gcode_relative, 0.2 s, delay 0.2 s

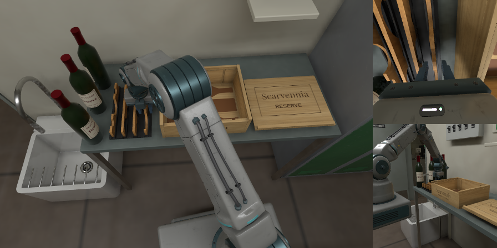R 613 217 51, 0 0 -100, -13 -99 0, 34. Base. Camera 108 137 824, 47 -8 -88, -19 -98 -1

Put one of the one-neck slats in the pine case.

G91 G1 X0.0 Y-0.8 Z-0.5 A0.0 B0.0 C0.0 S0.1
